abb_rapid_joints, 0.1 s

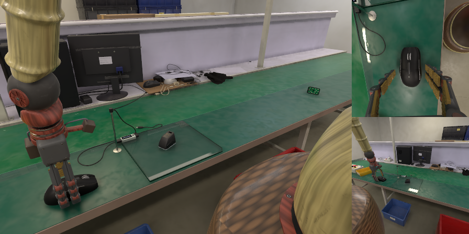R joints -30 22 48 85 -19 17 -44, 538 259 779, 18 0 -98, -98 -1 -18, 90. Torso joints 235. Camera 16 247 1181, 77 -47 -44, -53 -85 -1
MoveAbsJ [-29.5,22.0,47.7,85.2,-18.6,16.6,-43.8], vmax, fine, tool0;
g_MoveTo 89.6;
Set_torso [234.8];

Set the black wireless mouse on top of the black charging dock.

MoveAbsJ [-29.5,22.3,47.9,84.9,-19.0,16.2,-43.4], vmax, fine, tool0;
g_MoveTo 55.8;
